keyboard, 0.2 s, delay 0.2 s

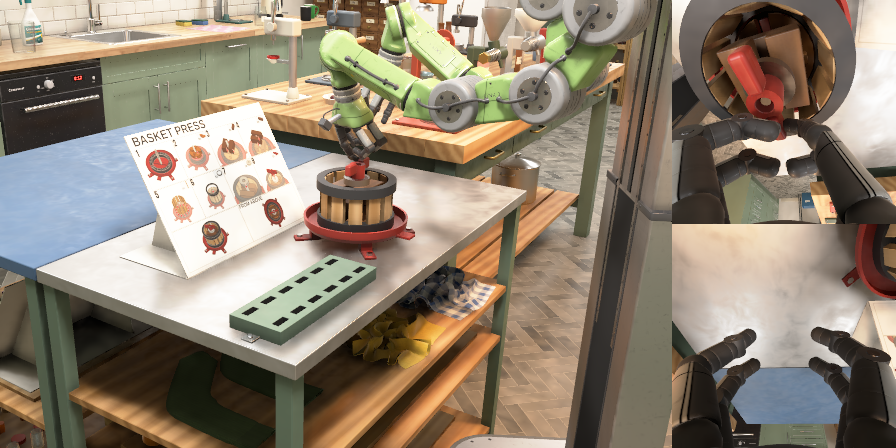R 100 416 1843, -23 96 15, -54 1 -84, 56, tips 18 -36 147, 18 36 146, -18 36 146, -18 -36 146. L 68 457 1617, 23 96 18, -66 2 75, 1, tips 1 5 148, 18 -12 109, -18 -11 108, -18 11 108. Base. Camera 630, 1 36 93, 100 -2 0

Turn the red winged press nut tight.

L> d2 r1 s2 x1 thumb 0 1 0
